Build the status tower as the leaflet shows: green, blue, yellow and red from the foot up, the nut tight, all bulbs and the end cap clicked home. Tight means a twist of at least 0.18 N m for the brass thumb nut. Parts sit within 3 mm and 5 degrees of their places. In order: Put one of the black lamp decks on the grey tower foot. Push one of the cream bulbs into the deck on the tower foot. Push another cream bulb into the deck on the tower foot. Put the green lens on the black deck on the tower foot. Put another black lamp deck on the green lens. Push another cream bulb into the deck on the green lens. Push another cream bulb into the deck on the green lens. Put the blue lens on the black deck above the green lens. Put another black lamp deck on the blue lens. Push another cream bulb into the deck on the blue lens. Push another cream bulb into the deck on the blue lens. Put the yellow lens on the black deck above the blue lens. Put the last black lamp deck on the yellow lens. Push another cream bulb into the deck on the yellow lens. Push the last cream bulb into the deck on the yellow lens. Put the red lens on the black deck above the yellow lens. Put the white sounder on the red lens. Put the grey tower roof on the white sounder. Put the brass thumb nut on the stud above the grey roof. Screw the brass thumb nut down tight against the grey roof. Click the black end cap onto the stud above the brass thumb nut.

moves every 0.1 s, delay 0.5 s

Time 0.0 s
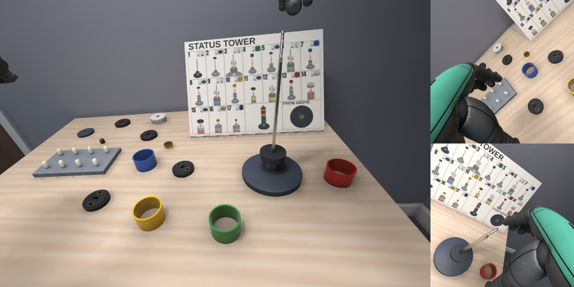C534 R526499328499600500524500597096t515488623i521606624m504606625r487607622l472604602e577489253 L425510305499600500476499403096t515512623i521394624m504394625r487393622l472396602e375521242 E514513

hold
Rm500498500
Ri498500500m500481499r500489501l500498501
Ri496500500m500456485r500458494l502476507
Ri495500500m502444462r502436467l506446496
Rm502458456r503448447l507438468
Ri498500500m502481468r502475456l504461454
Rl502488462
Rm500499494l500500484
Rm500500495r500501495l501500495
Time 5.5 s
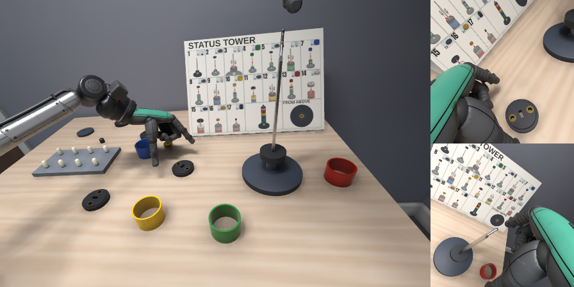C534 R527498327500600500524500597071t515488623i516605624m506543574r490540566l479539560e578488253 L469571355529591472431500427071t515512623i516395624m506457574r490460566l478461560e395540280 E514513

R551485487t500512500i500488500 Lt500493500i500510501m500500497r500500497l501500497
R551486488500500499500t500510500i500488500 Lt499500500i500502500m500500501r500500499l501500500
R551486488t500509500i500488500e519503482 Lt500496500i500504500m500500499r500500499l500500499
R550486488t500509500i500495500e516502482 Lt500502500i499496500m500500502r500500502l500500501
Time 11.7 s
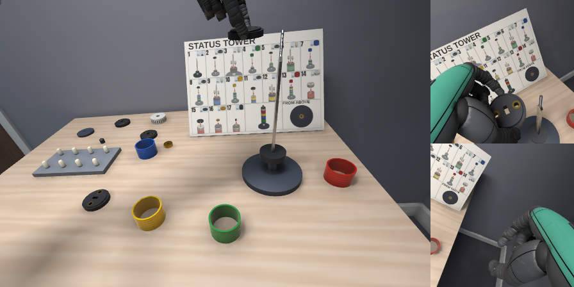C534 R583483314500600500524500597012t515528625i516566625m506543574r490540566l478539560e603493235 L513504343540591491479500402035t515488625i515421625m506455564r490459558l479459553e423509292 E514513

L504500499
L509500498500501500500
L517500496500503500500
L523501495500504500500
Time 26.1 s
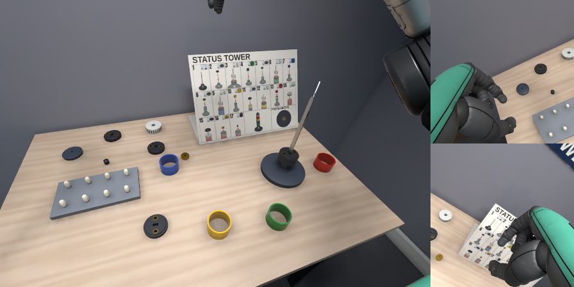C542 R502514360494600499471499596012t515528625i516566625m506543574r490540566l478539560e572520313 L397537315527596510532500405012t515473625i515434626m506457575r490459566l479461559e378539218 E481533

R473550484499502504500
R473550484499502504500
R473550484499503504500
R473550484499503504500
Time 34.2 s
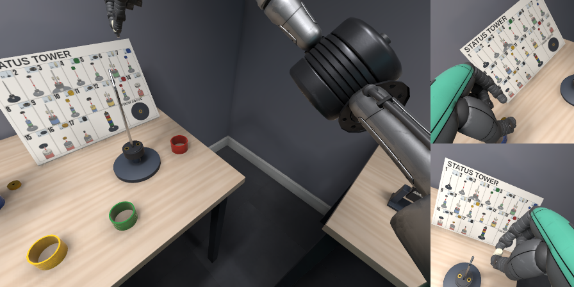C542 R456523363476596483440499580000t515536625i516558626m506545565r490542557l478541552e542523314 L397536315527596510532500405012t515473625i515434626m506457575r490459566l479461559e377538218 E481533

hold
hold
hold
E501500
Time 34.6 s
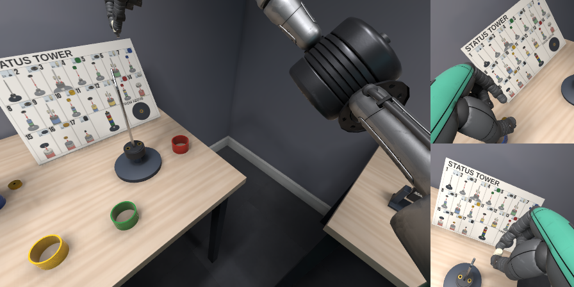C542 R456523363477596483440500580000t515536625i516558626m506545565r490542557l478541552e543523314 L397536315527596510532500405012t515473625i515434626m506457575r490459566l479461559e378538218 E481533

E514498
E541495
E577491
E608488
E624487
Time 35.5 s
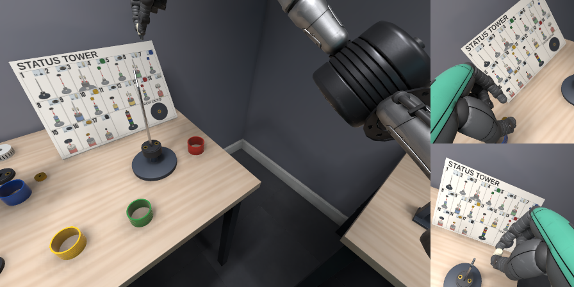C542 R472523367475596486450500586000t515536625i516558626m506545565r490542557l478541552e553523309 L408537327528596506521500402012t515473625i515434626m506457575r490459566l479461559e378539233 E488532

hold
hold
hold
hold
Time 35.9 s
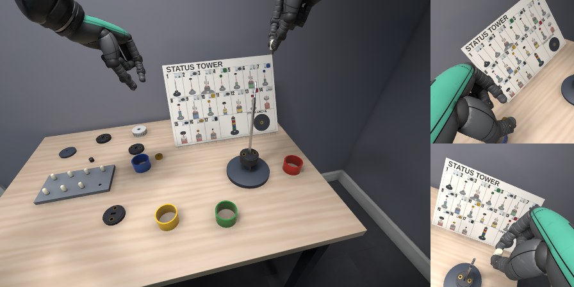C539 R539525364471596499495500600000t515536625i516558626m506545565r490542557l478541552e584524275 L464538358528596493474500404012t515473625i515434626m506457575r490459566l479461559e394540288 E515529

hold
R501507500
R502517499
R504532499
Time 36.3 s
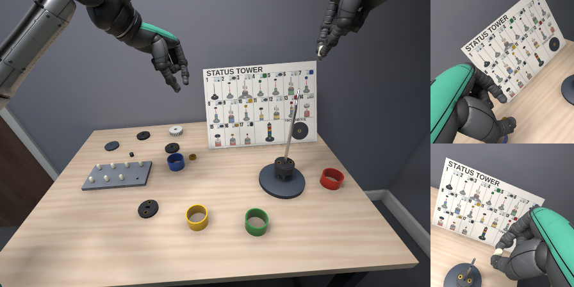C538 R555525359471596502507500600000t515536625i516558626m506545565r490542557l478541552e589525265 L479538361527596489463500407012t515473625i515434626m506457575r490459566l479461559e402540300 E522528

R506542500
R507551500
R507553499
R506555499e513529488
R506555499500500501500
R507555499
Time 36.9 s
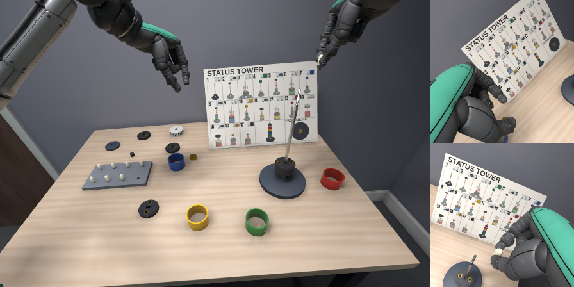C538 R556531359471596502507500600000t515536625i516558626m506545565r490542557l478541552e592529264 L479538361527596489463500407012t515473625i515434626m506457575r490459566l479461559e402540300 E522528

R507554499
R505554500
R504553500
R496547500
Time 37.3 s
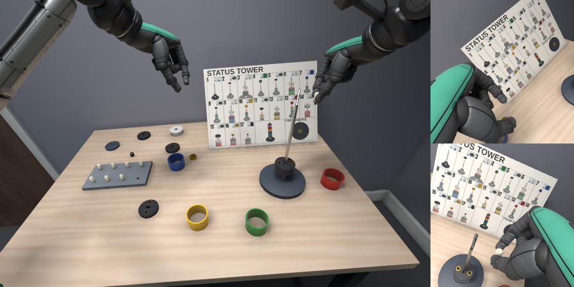C538 R558552359471596502507500600000t515536625i516558626m506545565r490542557l478541552e597541260 L479538361527596489463500407012t515473625i515434626m506457575r490459566l479461559e401540300 E522528

R489539500e497515497
R484526501e495509500
R485515501
R490505500
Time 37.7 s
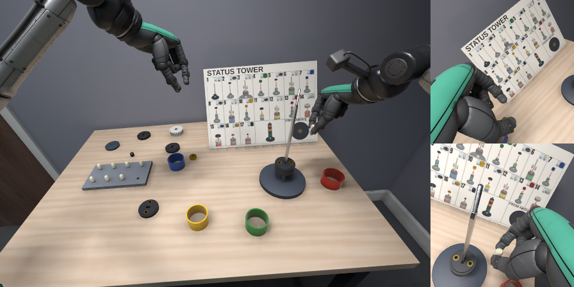C538 R561575359471596502507500600000t515536625i516558626m506545565r490542557l478541552e599552256 L479538361527596489463500407012t515473625i515434626m506457575r490459566l479461559e402540300 E522528

R496502499
hold
hold
R497502501
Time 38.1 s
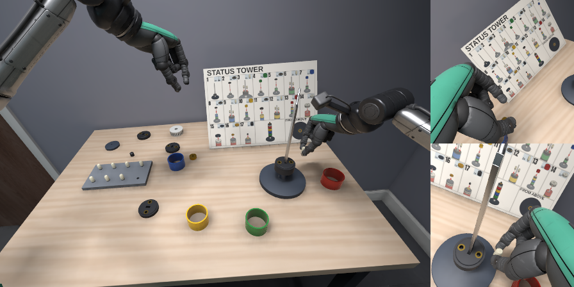C538 R558591359471596502507500600000t515536625i516558626m506545565r490542557l478541552e598559254 L479538361527596489463500407012t515473625i515434626m506457575r490459566l479461559e402540300 E522528

R495504501
R493506501
R493506501
R495506501
R498505501
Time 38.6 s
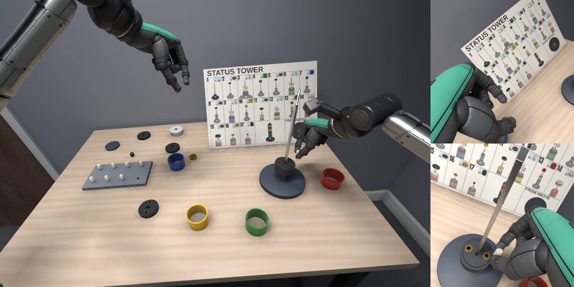C538 R555593359471596502507500600000t515536625i516558626m506545565r490542557l478541552e597560255 L479538361527596489462500407012t515473625i515434626m506457575r490459566l479461559e402540300 E522528

R500505500
R500506500
R500505500
R500503500
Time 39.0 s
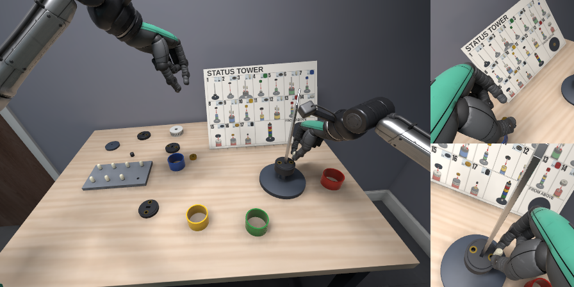C538 R553595359471596502507500600000t515536625i516558626m506545565r490542557l478541552e596561255 L479538361527596489463500407012t515473625i515434626m506457575r490459566l479461559e402540300 E522528

hold
hold
R500500500
hold
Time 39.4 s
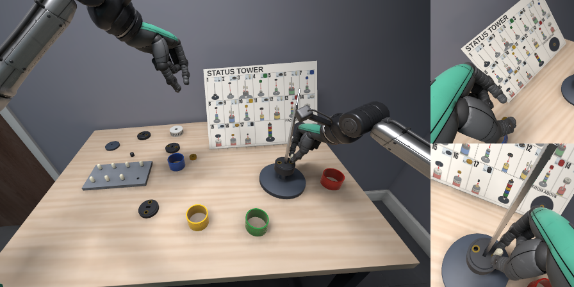C538 R552597360471596502507500600000t515536625i516558626m506545565r490542557l478541552e595562255 L479538361527596489463500407012t515473625i515434626m506457575r490459566l479461559e402540300 E522528

hold
R500500499t503515495i502487496l500500501
R500501499t504523491i504479492
R500502500t504526489i505476489l501500500
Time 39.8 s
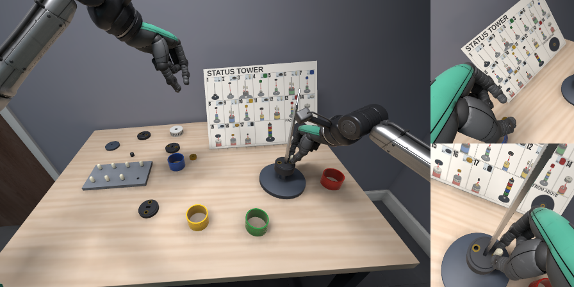C538 R552598360471596502507500600000t515536625i516558626m506545565r490542557l478541552e595562255 L479538361527596489463500407012t515473625i515434626m506457575r490459566l479461559e402540300 E522528

R500504500i503475488m500500499r500501499l501500499
R499504500i501474488
R500506499i504475489m500500499
R500507499m500500499l500500499
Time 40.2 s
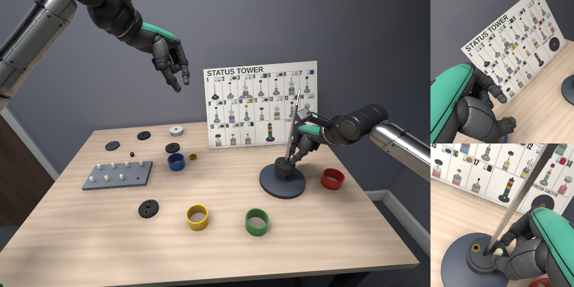C538 R552598360471596502507500600000t515536625i516558626m506545565r490542557l478541552e595562255 L479538361527596489463500407012t515473625i515434626m506457575r490459566l479461559e402540300 E522528

R500509499
R501509500
R501510500
hold
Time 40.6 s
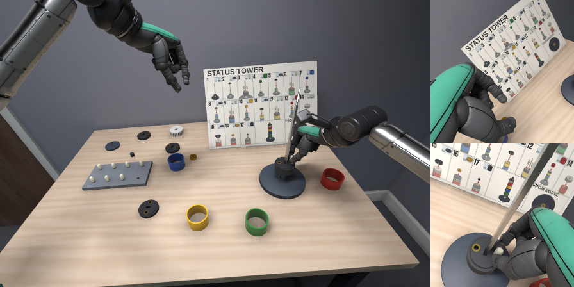C538 R552599360471596502507500600000t515538624i517558626m506545564r490543557l478541552e595563255 L479538361527596489463500407012t515473625i515434626m506457575r490459566l479461559e402540300 E522528

Rt504519493i503481493r500500499
R501507500t501506498i501493498r500500499
R500506500t500499500i499500500r500500501
R500504500t499499500i499501500r500500501
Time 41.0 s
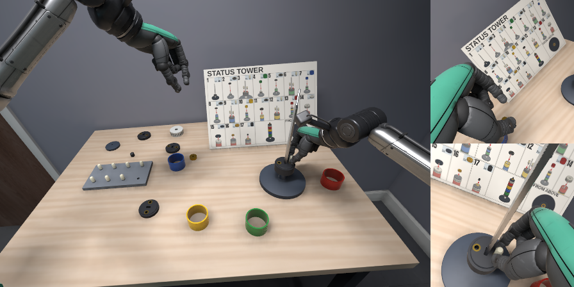C538 R552599360471596503507499600000t515538624i516558626m506545563r490543557l478541551e595563256 L479538361527596490462500407012t515473625i515434626m506457575r490459566l479461559e402540301 E522528

R500501500t499498500i499502500
R500499499t500498500i500503500
R500498499t500495500i499505499m500500502r500499501l500499501
R500498500t500495500i499504499r500500503l501498503
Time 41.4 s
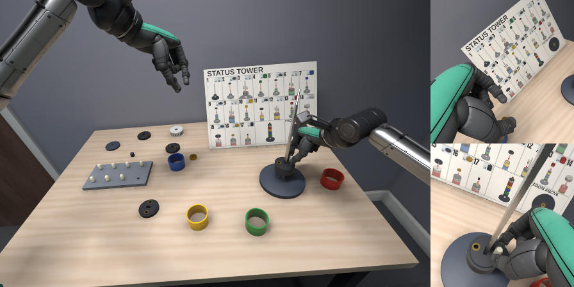C538 R552599360471596503507499600000t516537624i518559626m506545563r490543556l478541551e595563256 L479538361527596490463500407012t515473625i515434626m506457575r490459566l479461559e402540301 E522528

R500498500i499502499m500499507r500498506l501499505
Rm500499504r500499504l501499503
Rm500497505r500500503l500500502
Ri500499500m500499504r500500502l500500502
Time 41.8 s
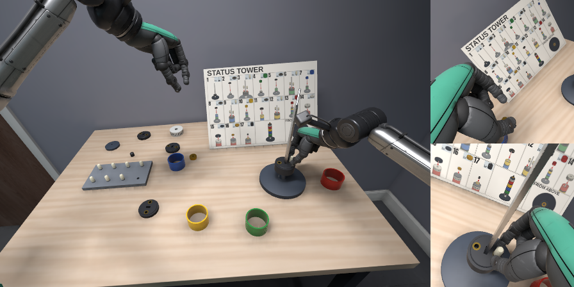C538 R552600360471596502507500600004t515534624i516561626m506545563r490543557l478541551e595563255 L479538361527596489463500407012t515473625i515434626m506457575r490459566l479461559e402540300 E522528

R500497500l500500502 L496503500
R501493500r500500502 L490507502500499500500
R505486499m500501502r500500502l500500502 L479515504500498500500
R512480497 L467523507500498500500
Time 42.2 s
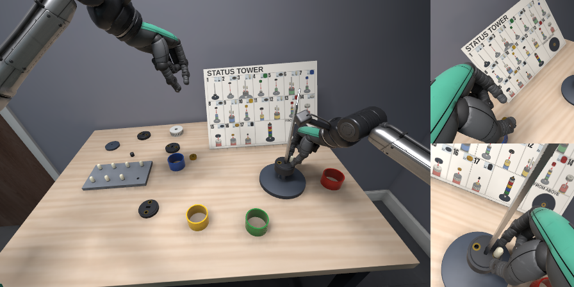C538 R552599360471596502507500600009t515530624i516564625m506544569r490541562l479539555e595563255 L479538361527596489463500407012t515473625i515434626m506457575r490459566l479461559e402540300 E522528

R516481489500500501500t500494500i500506500r500499501 L458531509500497500500
R515488478500501501500t500488500i500512500m500501501r500499501l501500501 L453534510500497500500
R507499465500501502500t500484500i500516500e525504471 L452535509500496500500
R496508454500502503500t500482500i500518500e526508464 L451535509500496500500
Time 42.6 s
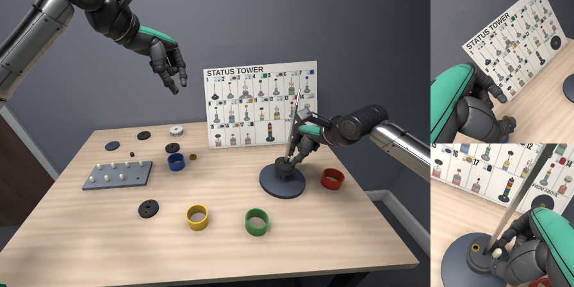C538 R552598360471596502507500600008t515530624i516564625m507543572r490541564l478539557e595562255 L477540362527596490463500407012t515473625i515434626m506457575r490459566l479461559e400540299 E522528

R485515448500502504500t500483500i500516500 L451535510500496500500
R476518450500502504500t500489500 L451535510500496500500
R468517457500502504500 L451536510500496501500
R458518465499502504500 L451536510500496501500
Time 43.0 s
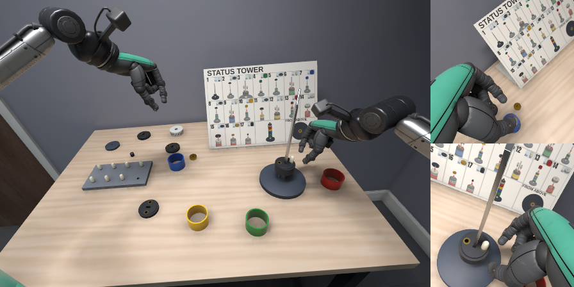C538 R558592354470595503508500600020t515522625i516572625m507544574r490540566l479539559e600561251 L461553366527596490467500406012t515473625i515434626m506457575r490459566l479461559e390539288 E522528

R452517473499502504500 L451536510500496501500
R450516478500502504500 L451536510501496500500
R457513483500502504500 L451536510501497500500
R468510487e490511504 L451536509500497501500
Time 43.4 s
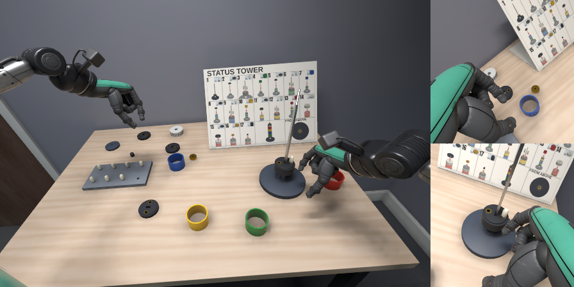C538 R551597335466594505511499599048t515504625i516590625m507544574r490540566l479539559e609565237 L442567370528596492472500404012t515473625i515434626m506457575r490459566l479461559e383532277 E522528

R482505493 L452535509500496501500
R492502496 L452536509500496501500
R498501499 L454535510500496501500
L455533509500497501500
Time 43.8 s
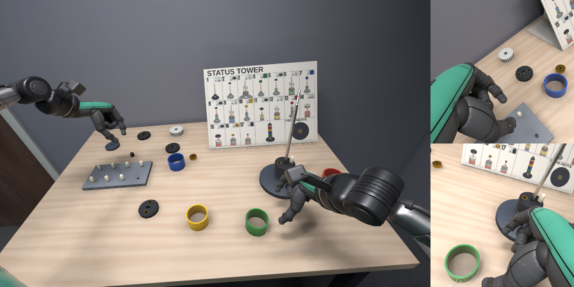C538 R533604324461592506514499599049t515503625i516590625m507544574r490540566l479539559e606573234 L422581374529596493477500403012t515473625i515434626m506457575r490459566l479461559e381529273 E522528

L462528507500497500500
L472521505
L485512503500498501500
L494504502
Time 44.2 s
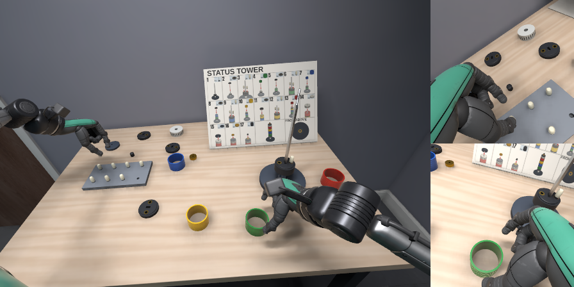C538 R526606321460591506515500599049t515503625i516590625m507544574r490540566l479539559e603576236 L403596378529596494481500402012t515473625i515434626m506457575r490459566l479461559e382532275 E522528

L499500500
hold
hold
L502503499
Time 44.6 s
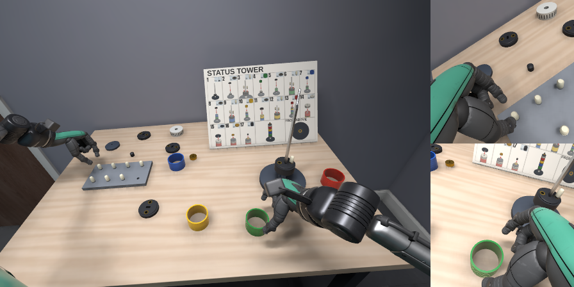C538 R526606322460591506515500599049t515503625i516590625m507544574r490540566l479539559e603576236 L389606381530595495484500401012t515473625i515434626m506457575r490459566l479461559e385540280 E522528

L503508499
L505514498
L506517498t500496500i500504500
L506516498t500494500i500506500
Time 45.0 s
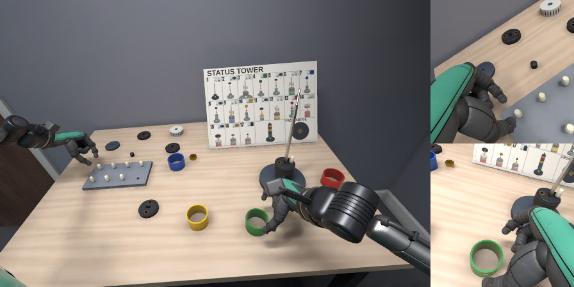C538 R526606322460591506515500599049t515503625i516590625m507544574r490540566l479539559e603576236 L389607382529596496485500401012t515473625i515434626m506457575r490459566l479461559e385540281 E522528

L504512499i500506500
Lt500495500i501506500
L500502499t500495500i501506500
Lt500495500i501506500
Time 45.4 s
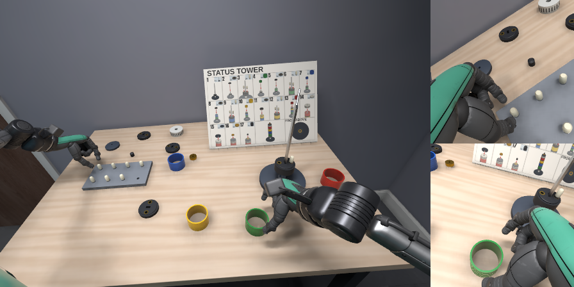C538 R526606322460591506515500599049t515503625i516590625m507544574r490540566l479539559e603576236 L390610381529596495485500401012t515473625i515434626m506457575r490459566l479461559e385541281 E522528

Lt500498499i500504499
Lt500495498i501508497m500500498r500500498l500499499
Lt500493497i501509496m500500497r500500497l501500497
Lt501491498i502509497m500500497
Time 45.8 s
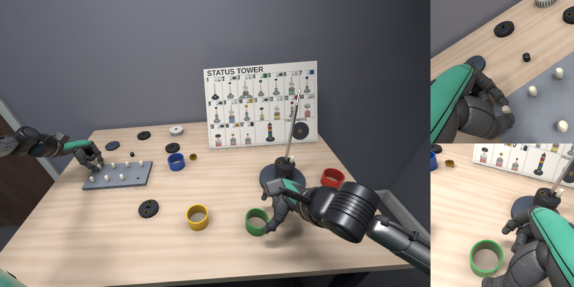C538 R526606322460591506515500599049t515503625i516590625m507544574r490540566l479539559e603576236 L391615381529596496485500401002t515466625i516441626m506457575r490459566l479461559e386543281 E522528

Lt501491498m500500497r500500497l501499497
Lm500500497r500500497l501499497
Lm500500497
Li501510497m500500497r500500497l500500498
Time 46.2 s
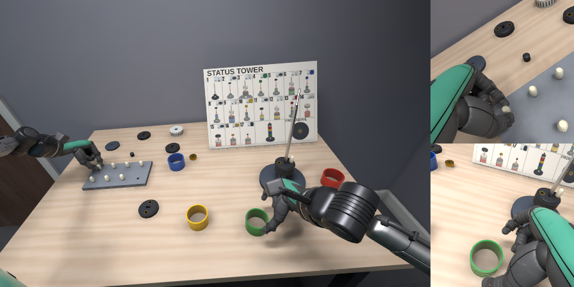C538 R526606322460591506515500599049t515503625i516590625m507544574r490540566l479539559e603576236 L391615381529596496485500401001t515466625i516443626m506456574r490459565l478461559e386542281 E522528

L500497500
L500491500m500500497r500499497l500499499
L503483500
L508475499
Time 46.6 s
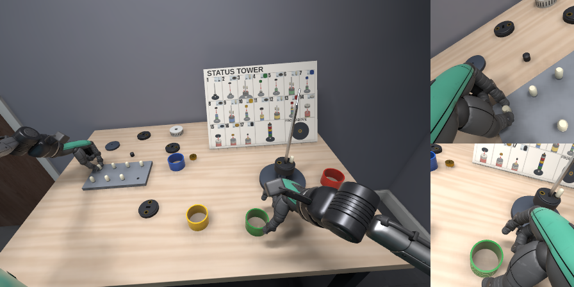C538 R526606322460591506515500599049t515503625i516590625m507544574r490540566l479539559e603576236 L391615381529596496485500401000t515465625i517442626m506456570r490459562l479460555e386542281 E522528

L520474497i501509497m500499498r500499499l500499499
L534478495
L547484493500500499500
L555489492500499499500
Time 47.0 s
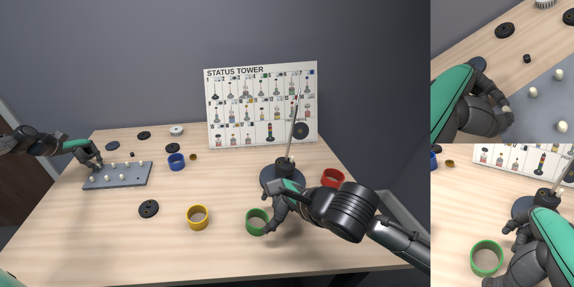C538 R526606322460591506515500599049t515503625i516590625m507544574r490540566l479539559e603576236 L391613381529596496485500401000t515465625i516443626m506456567r490459559l479460553e386542281 E522528

L560492492
L561493492500499499500
L561493491
L561493491
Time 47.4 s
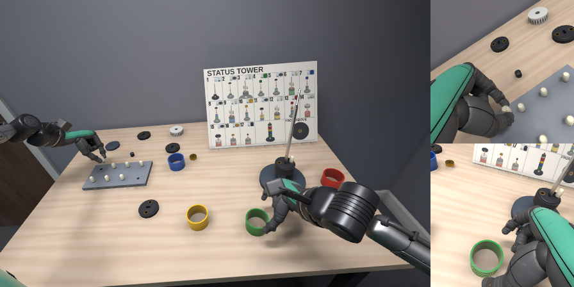C538 R526606322460591506515500599049t515503625i516590625m507544574r490540566l479539559e603576236 L401604379528596495485500401001t515465625i516443626m506455565r490458558l478459552e383536277 E522528

L562493491500500499500
L561492491500499499500
L561493491
L561493491e512521518
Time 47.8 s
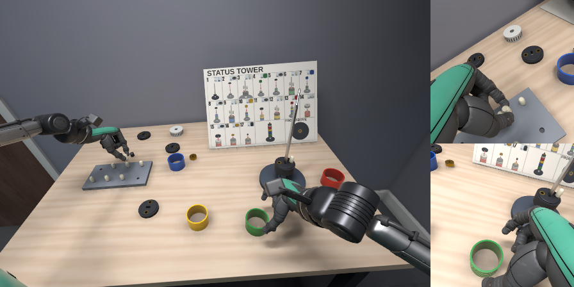C538 R526606322460591506515500599049t515503625i516590625m507544574r490540566l479539559e603576236 L424600376528596496487500401001t515465625i516443626m506455565r490458558l478459552e382533276 E522528

L561493491500499500500e516521522
L561492491
L561493491500499500500
L561493491
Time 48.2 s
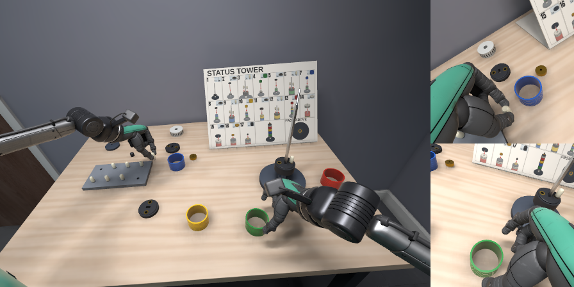C538 R526606322460592506515500599049t515503625i516590625m507544574r490540566l479539559e603576236 L448598372529596496488500401001t515465625i516443626m506455565r490458558l478459552e384537279 E522528

L560493491500499500500
L560493490
L561493490500499500500e542517527
L561493490
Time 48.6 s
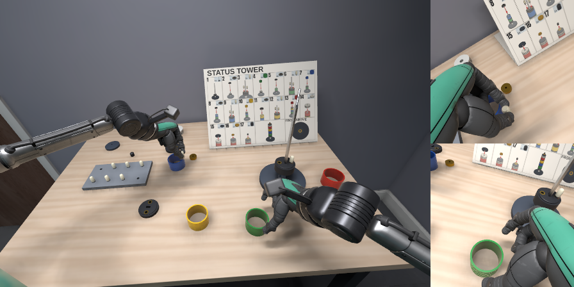C538 R526606322460592506515500599049t515503625i516590625m507544574r490540566l479539559e603576236 L472595368529596497489500401001t515465625i516443626m506455565r490458558l478459552e390546287 E522528

L560493491501499500500
L560494491
L559496491
L555500492500499500500e549504514
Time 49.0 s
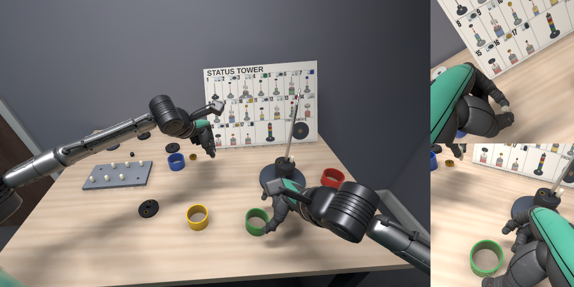C538 R526606322460592506515500599049t515503625i516590625m507544574r490540566l479539559e603576236 L496592365529596497491500400001t515465625i516443626m506455565r490458558l478459552e403556298 E522528

L546504494
L533506496
L519505498
L507502499
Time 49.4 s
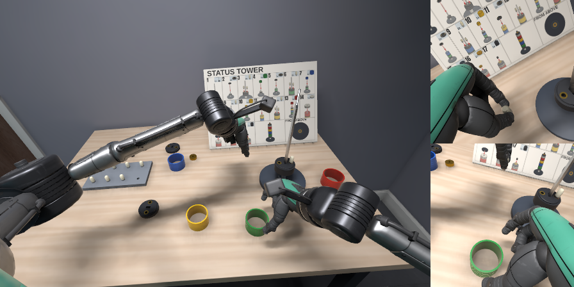C538 R526606322460592506515500599049t515503625i516590625m507544574r490540566l479539559e603576236 L520590361529596498492500400001t515465625i516443626m506455565r490458558l478459552e423561308 E522528

hold
hold
L503501501
L505503502
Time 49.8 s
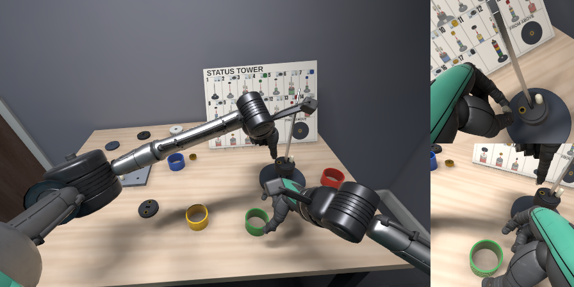C538 R526606322460591506515500599049t515503625i516590625m507544574r490540566l479539559e603576236 L537591359529596497493499400001t515465625i516443626m506455565r490458558l478459552e439563312 E522528

L507505502
L507506502
L505506501
L503505500
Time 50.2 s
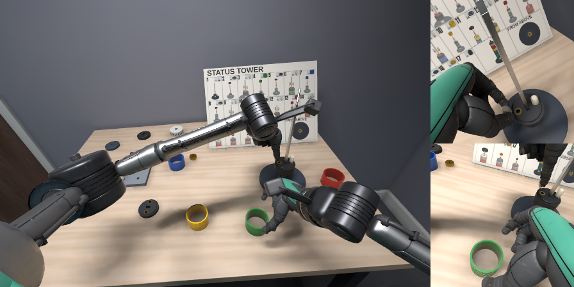C538 R526606322460591506515500599049t515503625i516590625m507544574r490540566l479539559e603576236 L538592359529596498493500400001t515465625i516443626m506455565r490458558l478459552e441563312 E522528

L500505500
L500506500
L499505500
L500504499
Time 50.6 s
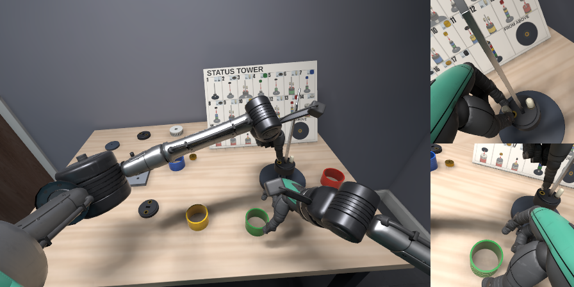C538 R526606322460591506515500599049t515503625i516590625m507544574r490540566l479539559e603576236 L541594360529596498493500400001t515465625i516443626m506455565r490458558l478459552e444564312 E522528

hold
hold
hold
L500501500
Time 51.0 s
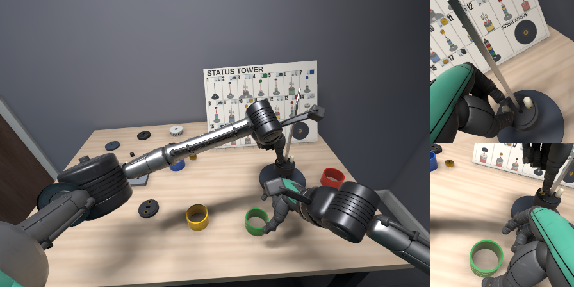C538 R526606322460591506515500599049t515503625i516590625m507544574r490540566l479539559e603576236 L541596360529596498493500400001t515465625i516443626m506455565r490458558l478459552e444565311 E522528

L500499500
hold
hold
L499502500
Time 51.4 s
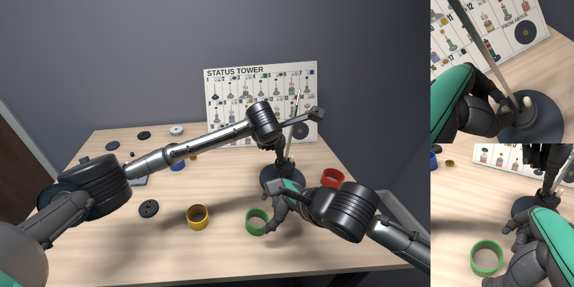C538 R526606322460591506515500599049t515503625i516590625m507544574r490540566l479539559e603576236 L541596360530596498493500400001t515465625i516443626m506455565r490458558l478459552e444565311 E522528

L499504500
hold
hold
L500503500
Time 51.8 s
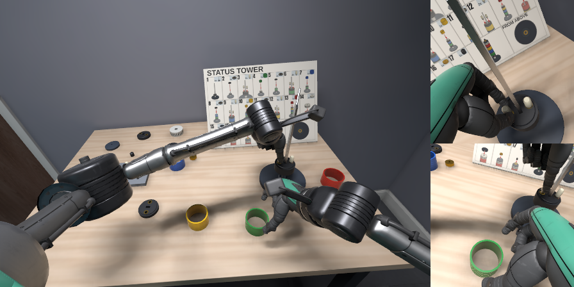C538 R526606322460591506515500599049t515503625i516590625m507544574r490540566l479539559e603576236 L541596360529596498493500400001t515465625i516443626m506455565r490458558l478459552e444565311 E522528

hold
hold
L500501500
L500499500
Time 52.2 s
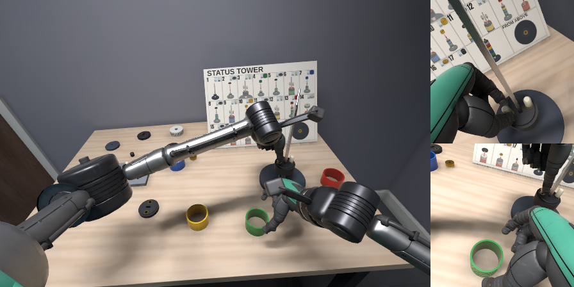C538 R526606322460591506515500599049t515503625i516590625m507544574r490540566l479539559e603576236 L541596360529596498493500400001t516465625i516443626m506455565r490458558l478459552e444565311 E522528

hold
L499500500
L499502500
L499504500
